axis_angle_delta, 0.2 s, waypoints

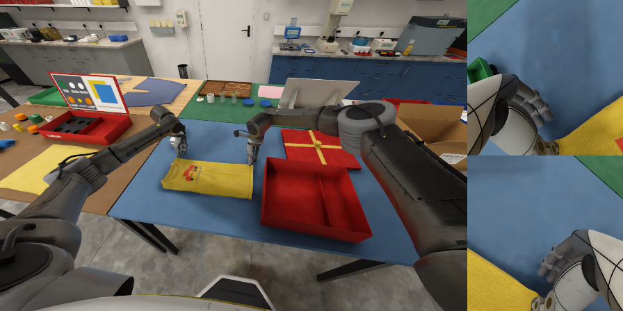R 674 10 35, -42 0 -91, 91 0 -42, 31, tips 15 27 134, 24 74 135, 6 74 135, -11 75 132. L 673 378 37, -42 -1 -91, -91 0 42, 30, tips 15 -28 134, 25 -74 135, 7 -74 135, -11 -74 131. Base. Head 9 46. Camera 138 14 627, 69 10 -72, 15 -99 0

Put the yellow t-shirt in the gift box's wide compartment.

right position: 0.4 0.2 4.5; rotation: 0.05 -1.00 0.00 7.5; gripper: 3.7; thumb: -0.1 -0.2 0.0; index: 0.0 0.4 0.0; middle: 0.0 0.4 0.0; ring: 0.0 0.3 0.0
left position: 0.2 -0.4 5.0; rotation: -0.05 -0.87 -0.49 9.8; gripper: 3.8; thumb: -0.1 0.4 0.0; index: 0.0 -0.4 0.0; middle: 0.0 -0.4 0.0; ring: 0.0 -0.3 0.0
base: -0.1 0.0 0.0
head: -0.1 0.0
